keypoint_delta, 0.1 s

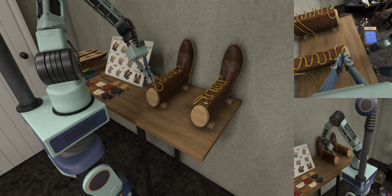R -14 371 749, 37 84 -40, -68 -5 -73, 6. Base. Camera 534, -4 54 84, 100 8 0

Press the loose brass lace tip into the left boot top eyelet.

R500500500511501512489499488 B500500500
